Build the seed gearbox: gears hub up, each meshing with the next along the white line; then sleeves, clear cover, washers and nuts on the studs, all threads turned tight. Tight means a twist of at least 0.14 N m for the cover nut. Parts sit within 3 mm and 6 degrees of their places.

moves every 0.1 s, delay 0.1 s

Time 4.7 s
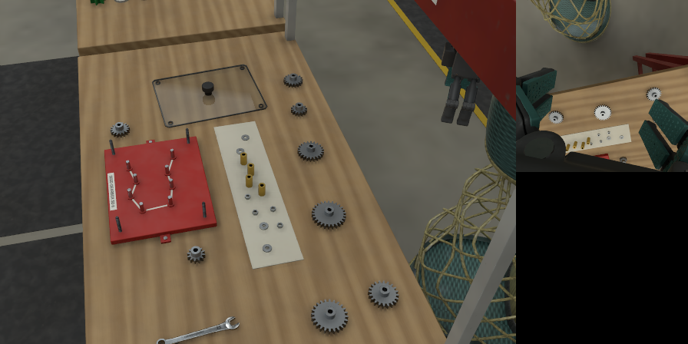C545 R601684485499600500472500404112e588623606

hold
R500500501
R498501503
R495503508
R493506514e494512515
R490509519499499500500e492519521
R488511524e492522526
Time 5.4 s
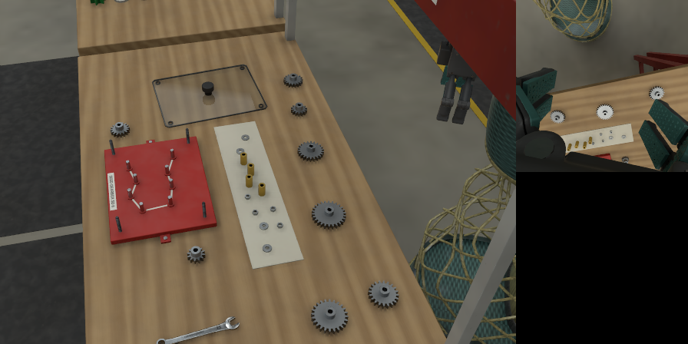C545 R599685489499600500472500404112e587625609

R486514528e492524530
R486517532e493527533
R486521535500500501500e494532537
R486524538e495537539
R488526540500500500500e497539540
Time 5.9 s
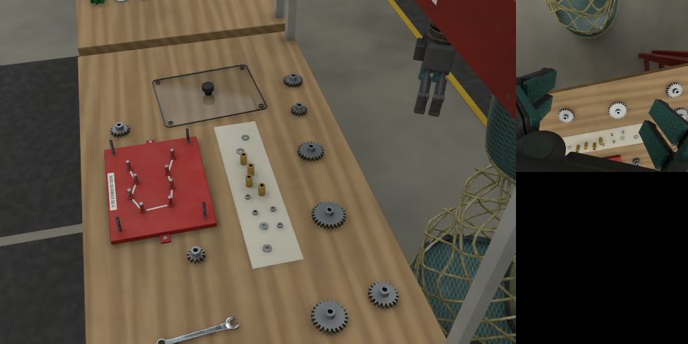C545 R592694505499600499473498404112e583640627

R490528540e499541541
R492530540e502541540
R494532540e505542539
R497532539e508540537
R499531536e510538534
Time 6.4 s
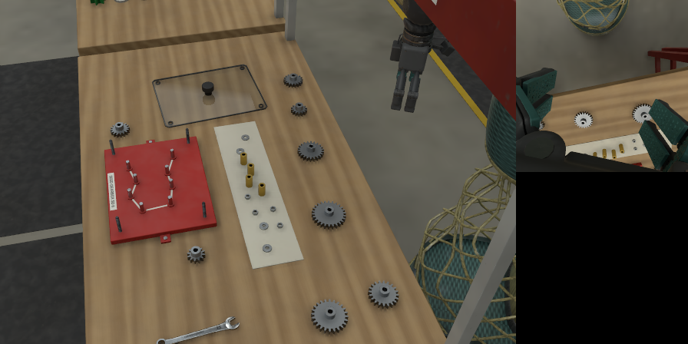C545 R586710528499600498473498404112e584663649

R502529533e511537530
R504528530501501499500e512533527
R504525526e512529523
R504521522e511526518
R505517517502500500500e508520514
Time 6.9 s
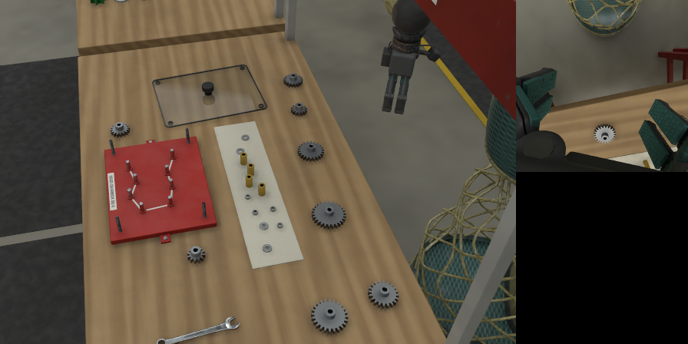C545 R587726546500600498472498404112e590683666

R504512513e505513511
R503508508e505508508
R501504504e501504503
hold
hold
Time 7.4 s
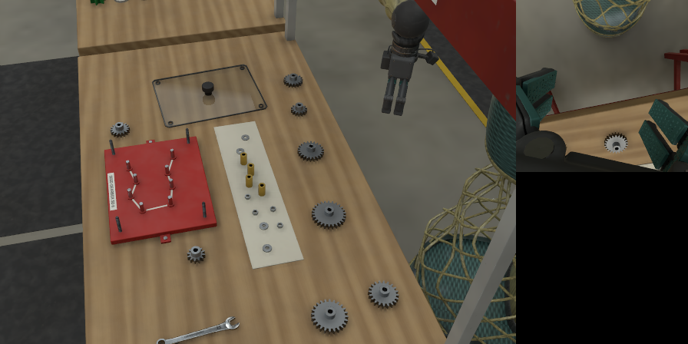C545 R589732552500600500473500404112e594690672

hold
hold
B497500500
B486500500
B470500501
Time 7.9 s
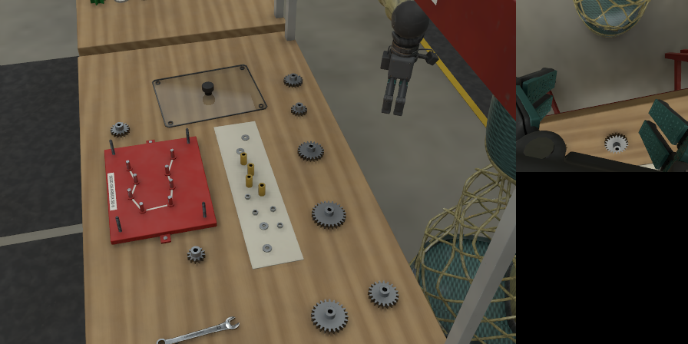C545 R589732552500600500472500404112e594690672

R504498498500500500500 B458500501
R504498498 B452500501
B452500501
B458500501
B471500500
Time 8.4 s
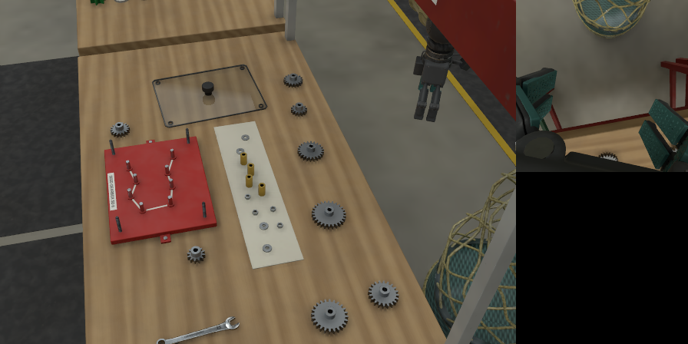C545 R611732545500600500473500404112e615690665

B486500501
B496500507
B500500519
B501500533
B500500545
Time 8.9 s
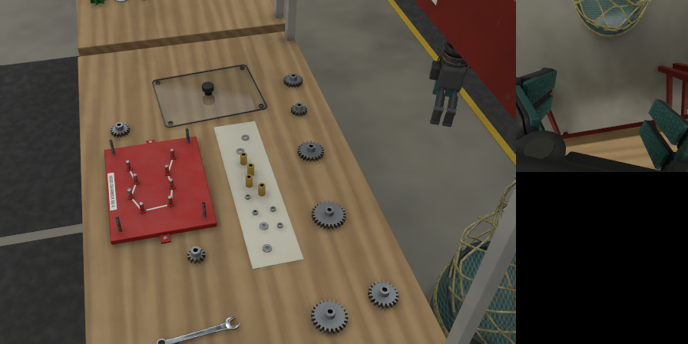C545 R617732541500600500475500403112e618690660

R499500498 B500500556
B501500564
B501500570
B500500573
R501500499 B500500574
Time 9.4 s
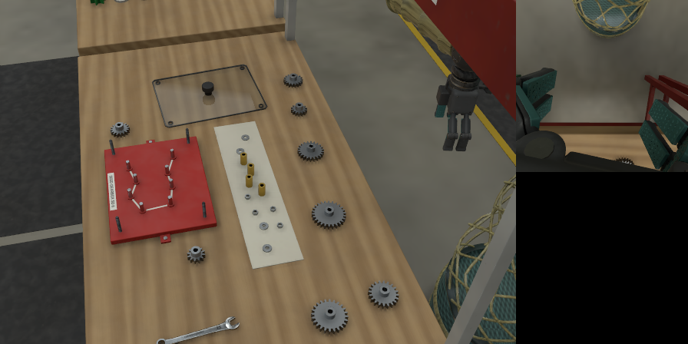C545 R617732516500600500497500400112e592690633

B500500570
B500500565
B500500556
B500500546
B500500534
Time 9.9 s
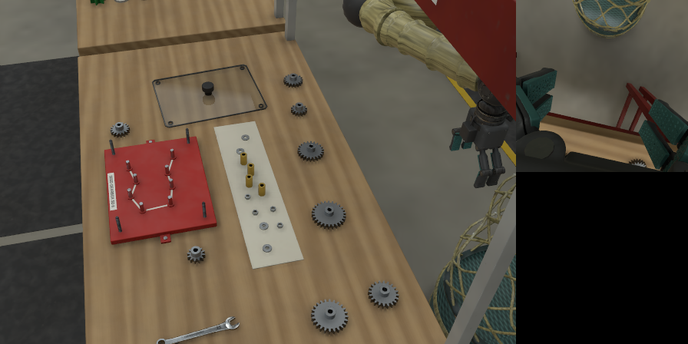C545 R624732488500600500522500403112e570690595

R500500501 B500500521
B502500507
R500499502 B509500499
B520500495
B532500493
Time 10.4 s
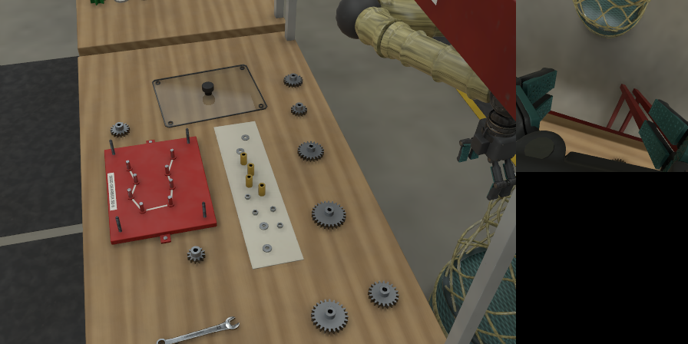C545 R627732481500600500529500404112e564690583

B543499491
B552499490
B557499491
B559499490
B559499490
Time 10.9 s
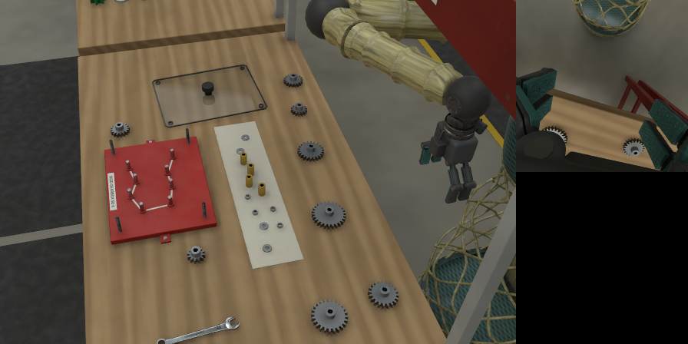C545 R600732478500600500526500403112e543690583

B556499491
B549500492
B539500494
B528500494
B516500497
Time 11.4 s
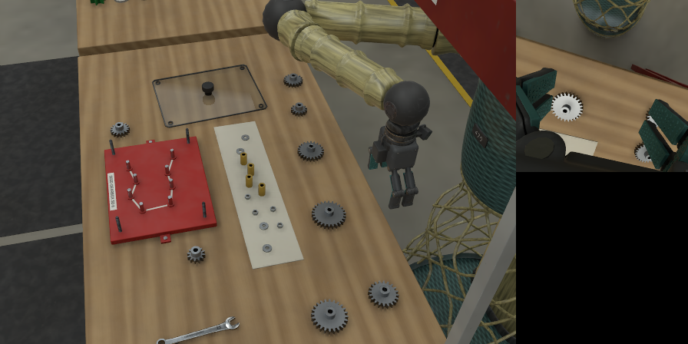C545 R573732474500600500523500403112e518690581

hold
hold
hold
hold
hold
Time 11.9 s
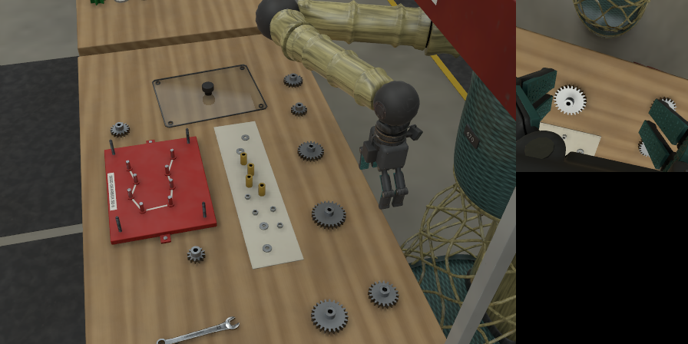C545 R568732474500600500522500402112e514690581

hold
hold
R496501504500502500460
R491502510500504500460
R484503519500507500460
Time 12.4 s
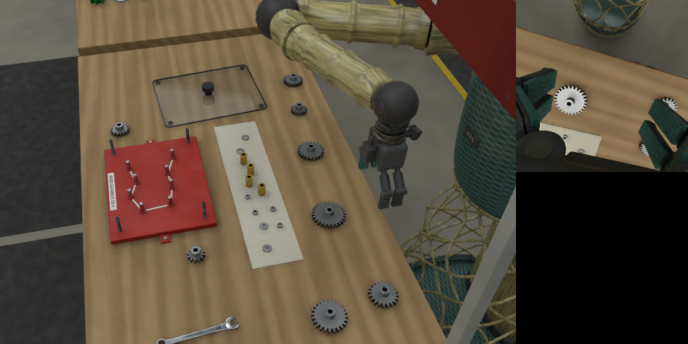C545 R567732475500600500521500402107e515690582

R477505527500510500460e508506541
R471507534500512500470e511508550
R469507538500514500500e516507553
R469507539500515500500e519503553
R470507540501515500500e520503552
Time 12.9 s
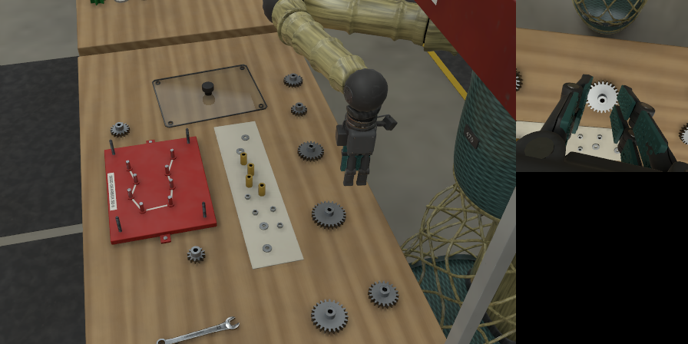C545 R554735490500600500501500400036e520693605

R472507541501515500500e524505550
R473507542501515501500e525504550
R474507543500515501500e528503546
R477509544500515500500
R479508545501515500500
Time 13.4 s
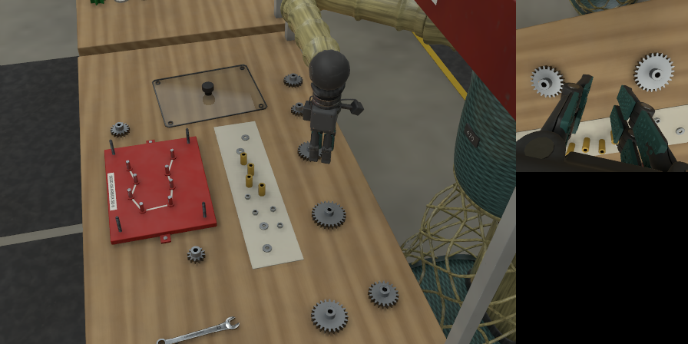C545 R538739514500600499472500404036e534696634

R481507546501516501500
R485507547501516501500e536502541
R489507548501515500500e538504540
R494508549500515500500e542502539
R498508550500515500500
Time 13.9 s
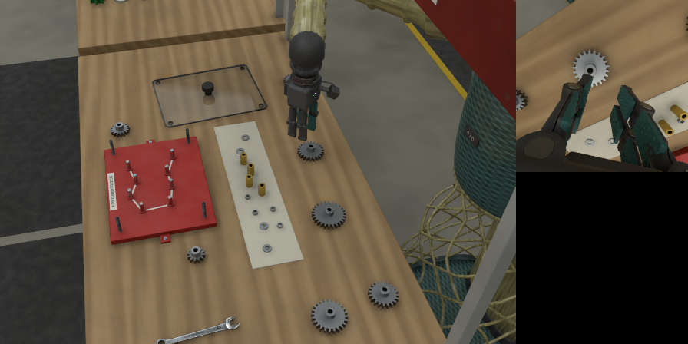C545 R528744540500600500445500416036e553696658

R502506550501515500500
R505506550501514500500
R506507549501514500500
R506509548501514500500e550500528
R505513543501512500500
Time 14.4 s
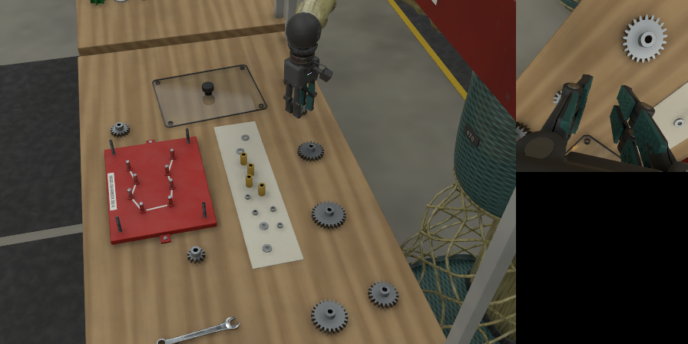C545 R529748568500600499424500435036e580694677

R504516535500510500500
R502515521500507500500
R501512509
R500507502
hold
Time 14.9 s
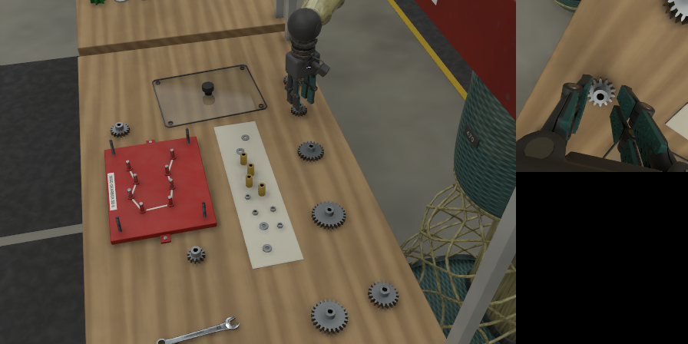C545 R531756584500600499415500447036e597694685

hold
hold
hold
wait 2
R500499498
hold
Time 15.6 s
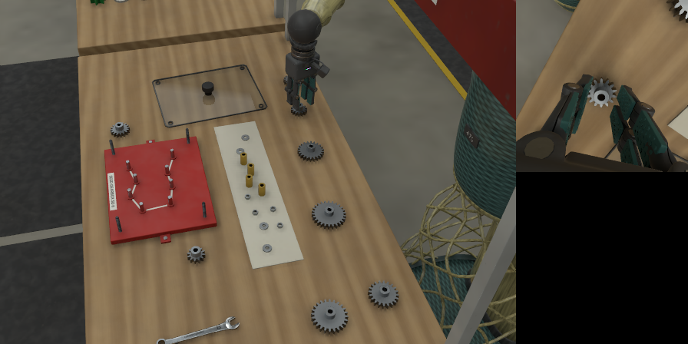C545 R531756584500600500415500447036e597694685

hold
hold
R499505502
R499510503
R500511502
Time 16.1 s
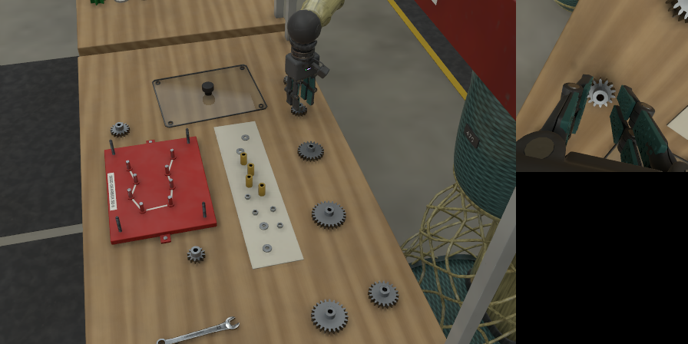C545 R531757584500600500415500447036e597694685

R500510501
R500507500
hold
hold
R501499499500500501478
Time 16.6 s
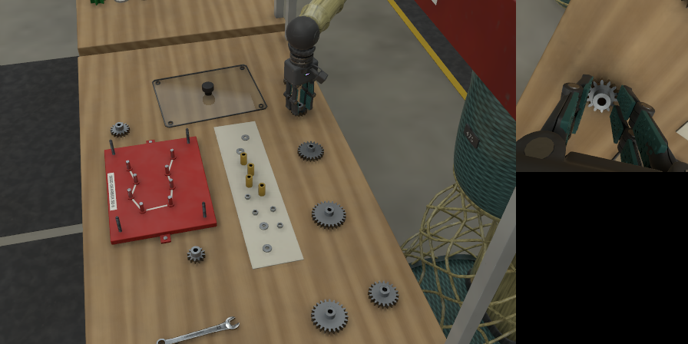C545 R530762585501600500415500447036e597695685

hold
hold
hold
hold
hold
R500493499500500500493
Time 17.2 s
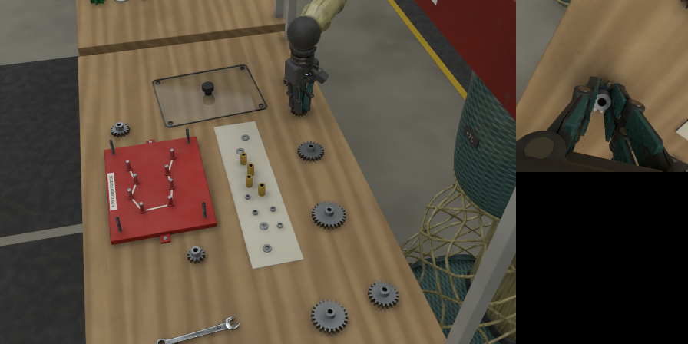C545 R531761585500600500415500447019e597695685

R499485499500500500504
R496472497
R490462493
R478463487
R466471480
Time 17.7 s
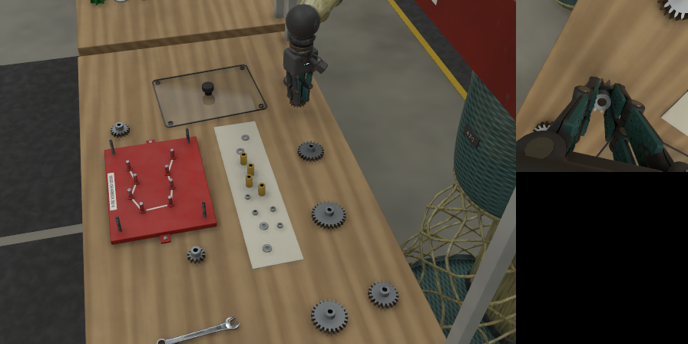C545 R528750584499600499415499447018e595693685

R457483475e453504476
R454493473
R454499472
R454499472
R454500472e459504469
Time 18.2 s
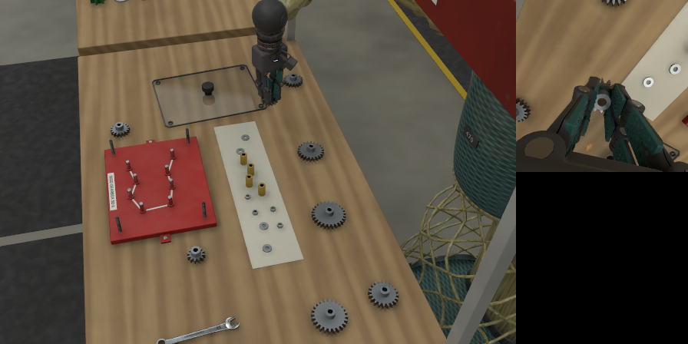C545 R506742571501600499415500447018e571694672

R453500473e461504468
R453501473e463504467
R453500473e465504466
R453500472
R453500472
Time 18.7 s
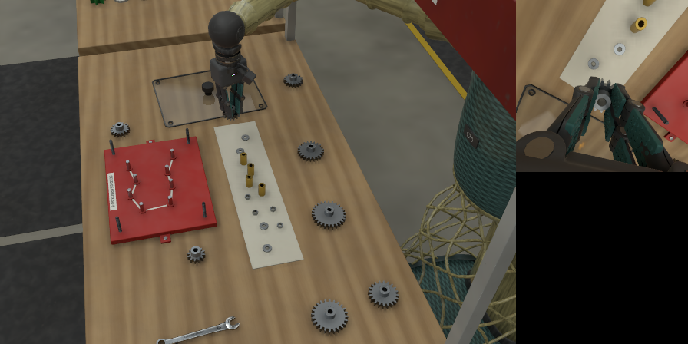C545 R480742556501600500415501447018e550696654

R453500472
R453499472e470501459
R453500472e471502457
R454501473e474499458
R453500473e475498455
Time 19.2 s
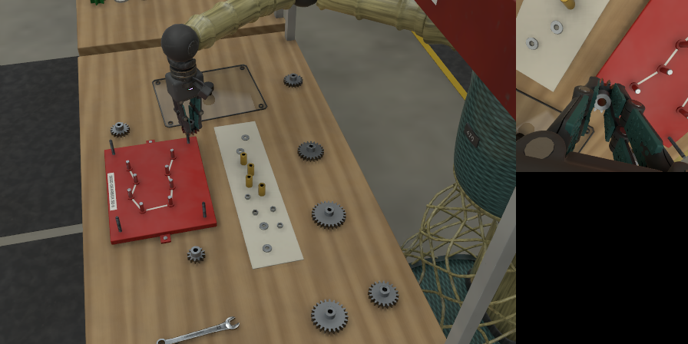C545 R454742541501600500415501447018e533696632

R453499473e476498452
R453500472e477497448
R454503473e480498448
R457507476e483500449
R464513480
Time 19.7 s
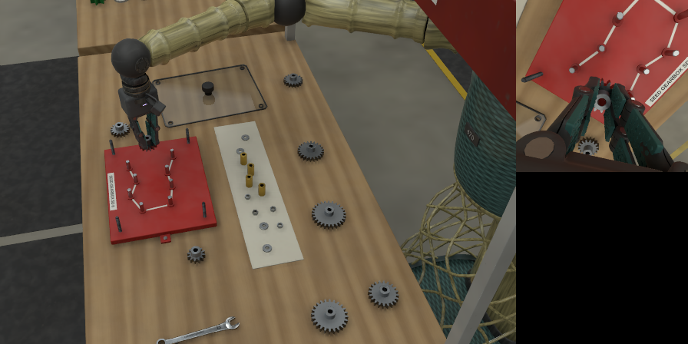C545 R431742527502600500415501447018e520695604

R477513487
R490513494
R497507499
hold
hold
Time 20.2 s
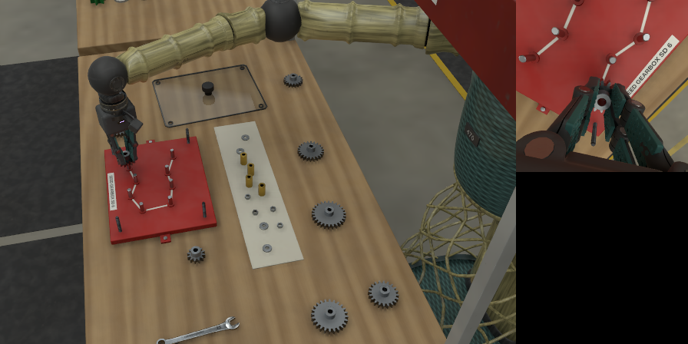C545 R418748520500600500415500447018e516697590

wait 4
R501499500
hold
R501499500
hold
hold
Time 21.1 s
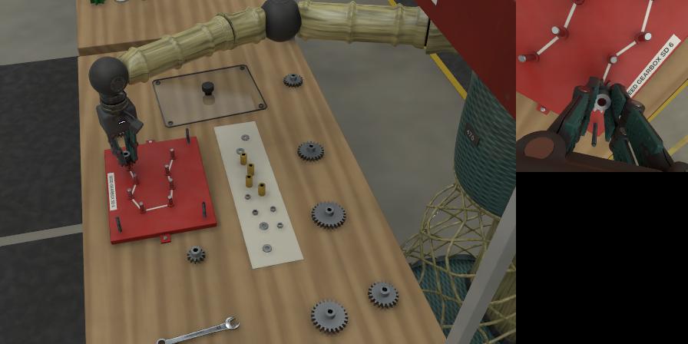C545 R418748520500600500415500447018e516697590

R500499501
R500500503
R500501503
R500503502
R500504500
R501504499
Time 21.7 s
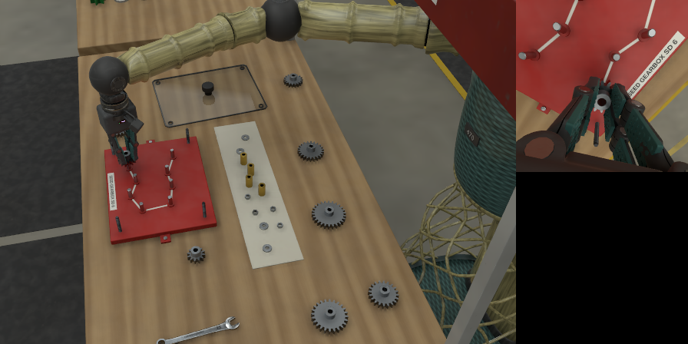C545 R418749521500600500415500447018e516697591

R501504499
R500504500
R500504500
R501504500
R501504500
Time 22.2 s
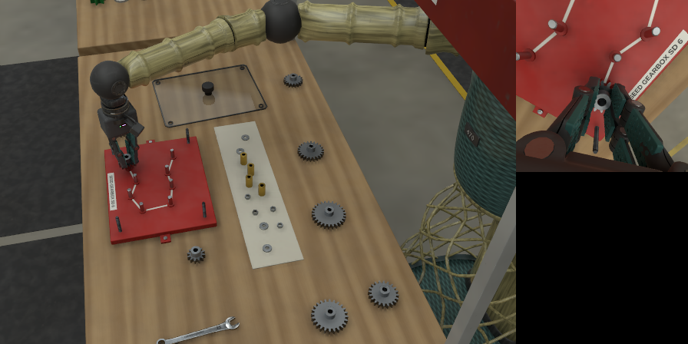C545 R418752521500600500415500447018e516698591

R500504500
R500504500
R501504499
R501504500
R500505500
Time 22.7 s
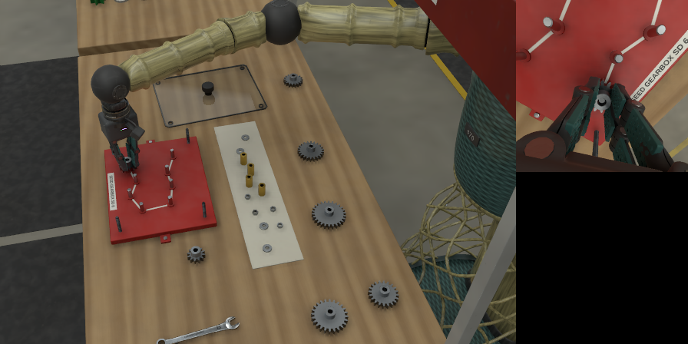C545 R418755521500600500415500447018e516700591

hold
R501503500
hold
hold
R501501500500500499510
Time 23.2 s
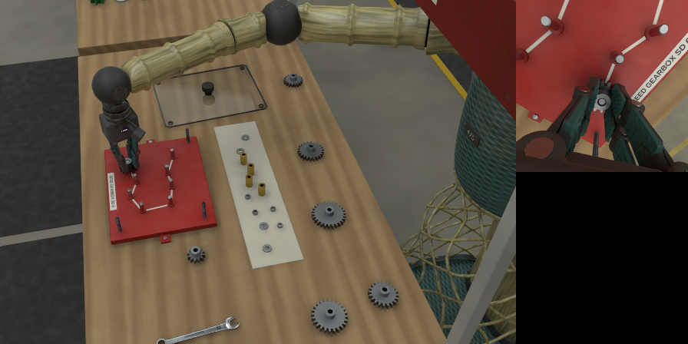C545 R418756521499600500415499447018e517700591

R501500500
R500499500
R500497500
R501493499
R503488500
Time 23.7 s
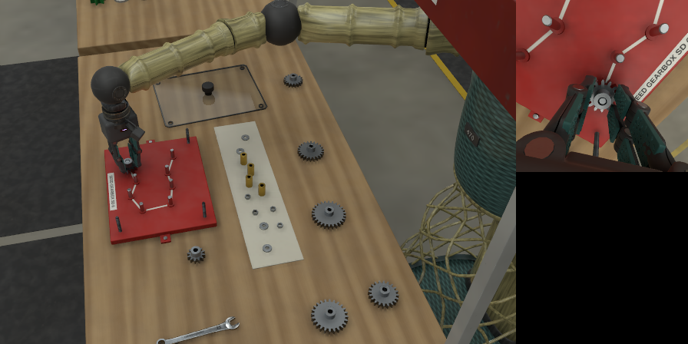C545 R418756522500600500415500447029e516700591

R514483502500501500500
R528481505500502500507
R541486508500502500500e513500543
R549493508500502500500e515505545
R552498509500503499500
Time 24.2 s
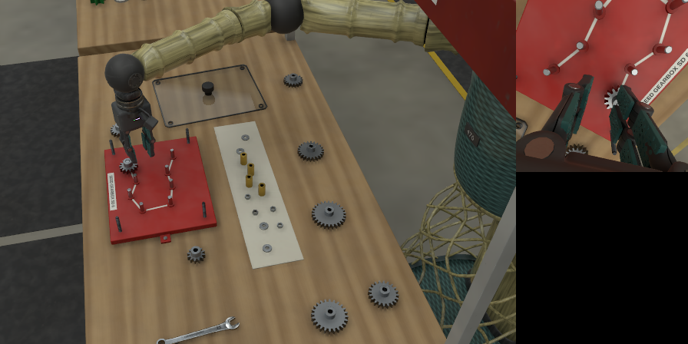C545 R429748523499600500414499449036e520697603

R553499509500503499500
R554500509500502499500
R553499508500502498500e518504535
R553499508500503498500e517504531
R552500509500503498500e517503529
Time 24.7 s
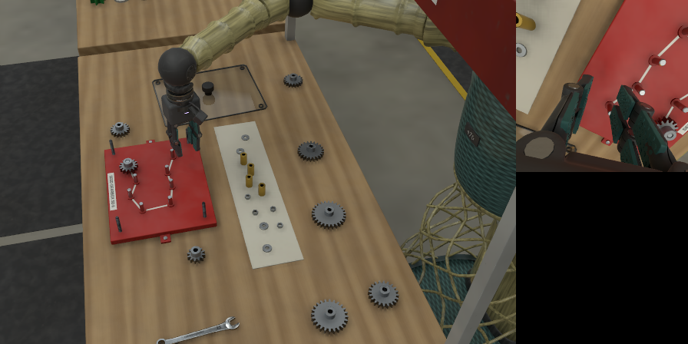C545 R457748528499600500412499453036e529699625

R553500509500503499500e517501527
R553500508500503499500e518501527
R553499508500502498500e517500524
R553500508500502498500e518501524
R552500509500503499500e518501522
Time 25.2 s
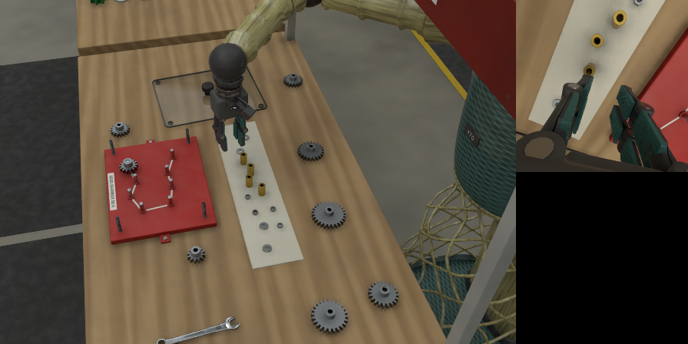C545 R486748533499600500409499458036e539699641

R552500509500503499500
R553500508500502499500
R553500508500502499500e517500518
R553501508500503498500e517502518
R551503508500503498500e516501516
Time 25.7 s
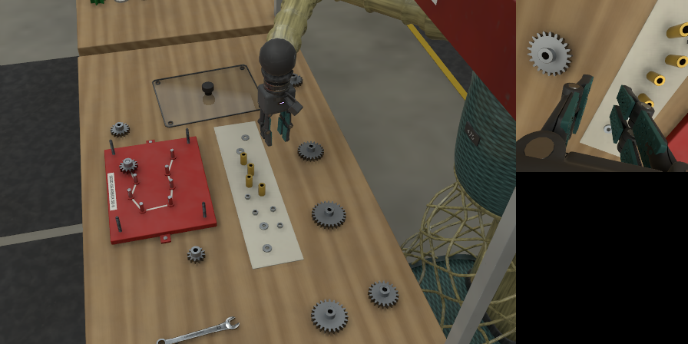C545 R514748537499600500408499462036e549699653

R545509507500502499500e515501515
R538516506500502499500e513506511
R524517503
R509514501
R502508500
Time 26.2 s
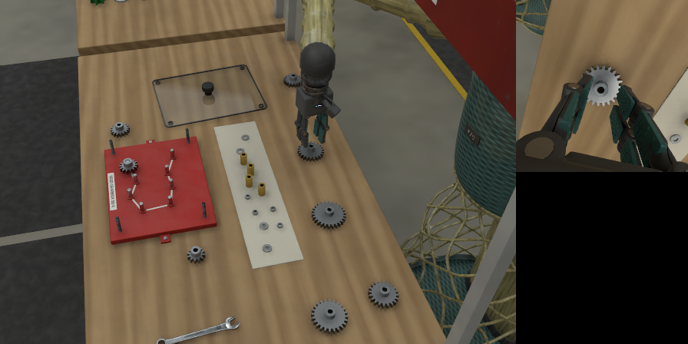C545 R536754541499600500406499466036e556701660

R501502500
hold
hold
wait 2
R500500499
R499500499
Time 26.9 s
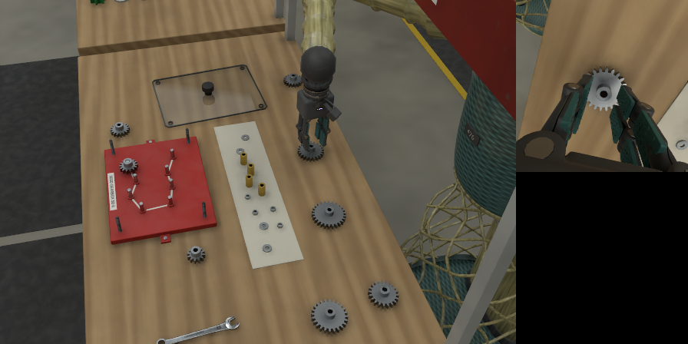C545 R537756541500600500406500466036e557702660

hold
hold
hold
R501505499e499506498
R501510499
R500512499
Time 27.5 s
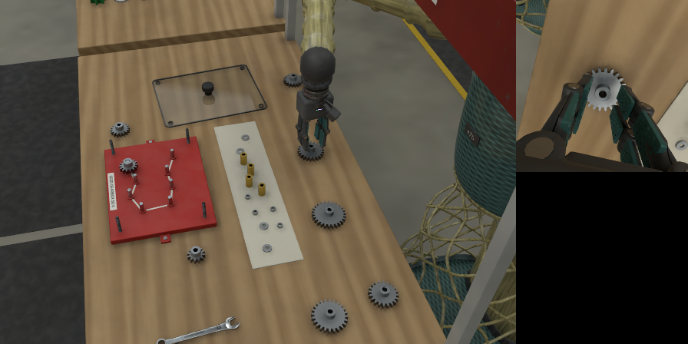C545 R536757541500600500406500466036e556702660

R500510499500501500500
R501507499
hold
hold
R500500499500500500478
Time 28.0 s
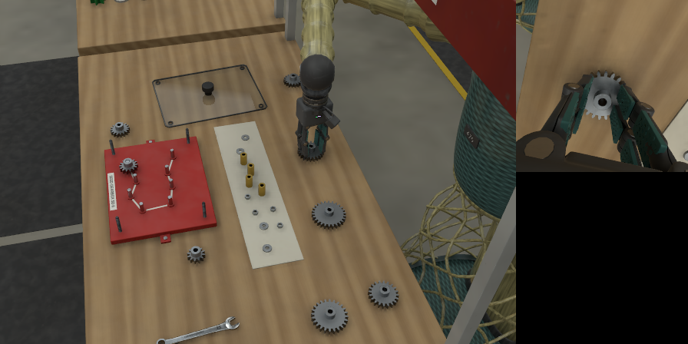C545 R536761541500600500406500466036e556704660

R500500499
hold
hold
hold
R500500500500500500493
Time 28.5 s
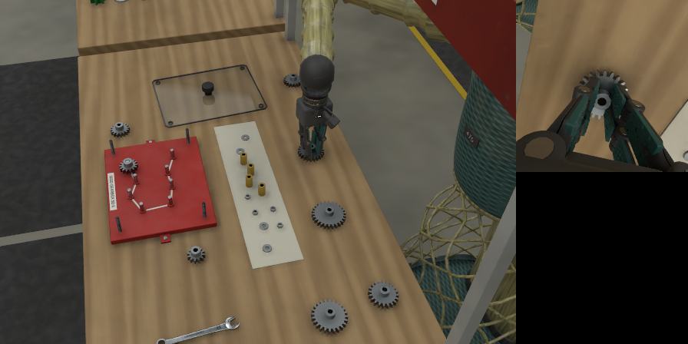C545 R536761541500600500406500466018e556704660

R500500500500500500504
hold
hold
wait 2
R500494500
R499486499
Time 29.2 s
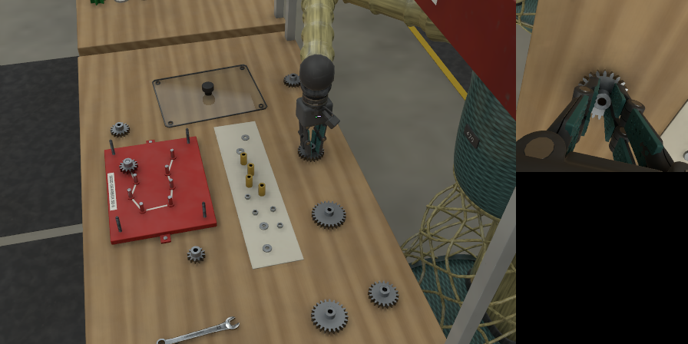C545 R536761541500600500406500466018e556704660

R493475497
R485466495500499500500e492489494
R472469492500498500500e487491488
R460478488500498500500e482494483
R453489486501497500500e479498479
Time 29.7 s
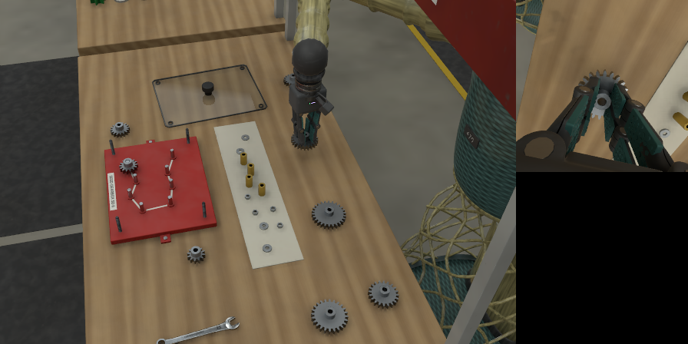C545 R529748539500600499406500465018e553700657

R451495485500497501500e480502478
R451499485500498501500
R451500486500498501500
R451499486500497501500
R451499485500497501500e481501475
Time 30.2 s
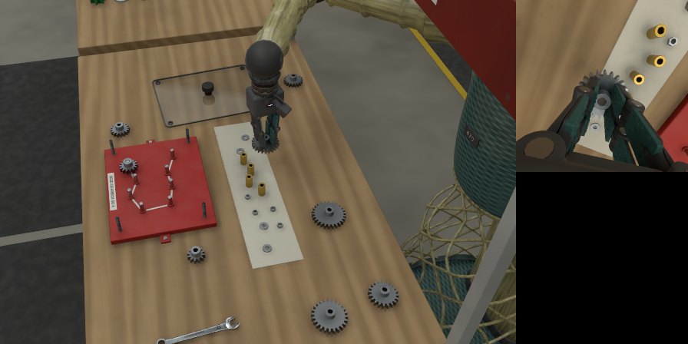C545 R503746531501600500408501461018e542699645

R451499485500497502500e482502475
R450499486e482501473
R450499486500498501500e482499471
R451500485500497501500e482499469
R450500485500497501500e484499470
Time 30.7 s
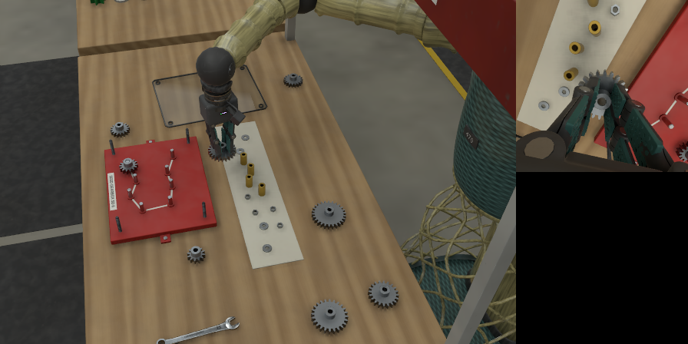C545 R475746524501600500410501456018e531700630

R450500486500497501500e484499468
R450500486500498502500e484497466
R451500485500498502500e485499464
R451499485500497502500
R451500485500497501500
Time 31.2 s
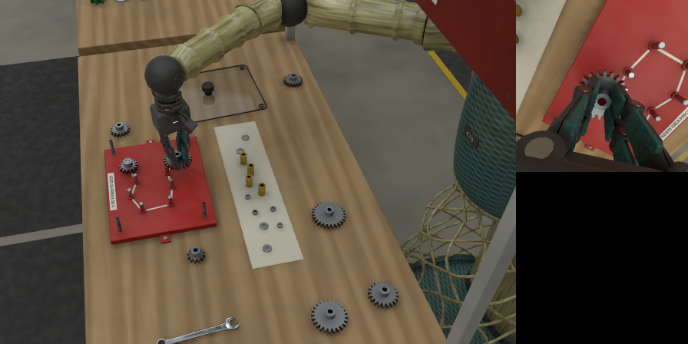C545 R448746516501600500412501452018e522699610

R455500487500498501500
R461501489500498502500
R473503492
R485504495
R494502498
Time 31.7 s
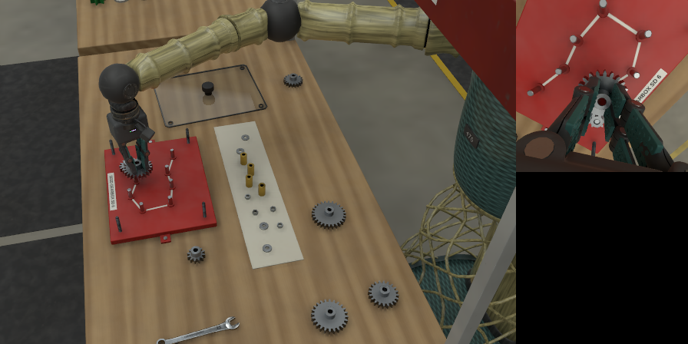C545 R425747510501600499414501448018e516697589

R499500500
hold
hold
hold
hold
hold
